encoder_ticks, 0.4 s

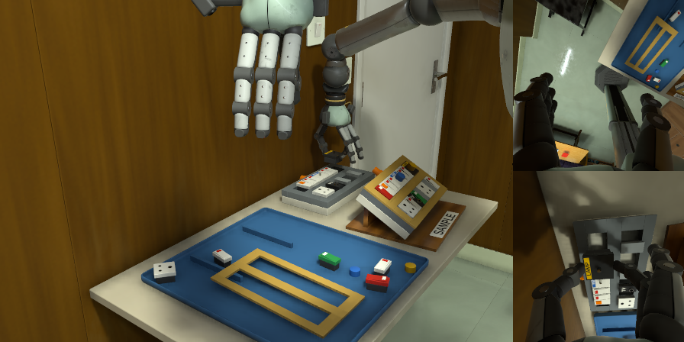R joints 85 67 -116 56 -63 15 -74, 472 -656 103, 0 1 -100, -92 39 0, 39, tips 0 -28 144, 23 79 145, 0 28 146, -23 78 145. L joints -26 136 50 124 -74 40 -110, 418 245 457, 0 0 -100, 0 -100 0, 126, tips 0 76 145, 23 -74 147, 0 -74 147, -23 -74 147. Torso joints 892. Base. Camera 279 813 598, 27 -90 -35, -96 -28 -2
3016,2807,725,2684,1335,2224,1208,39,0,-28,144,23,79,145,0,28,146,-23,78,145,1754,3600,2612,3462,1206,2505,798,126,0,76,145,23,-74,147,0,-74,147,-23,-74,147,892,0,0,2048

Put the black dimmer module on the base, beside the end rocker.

2977,2792,724,2625,1365,2256,1182,24,0,-9,139,23,78,145,0,-1,136,-23,78,145,1754,3599,2611,3462,1206,2504,798,126,0,76,145,23,-74,147,0,-74,147,-23,-74,147,892,0,0,2048
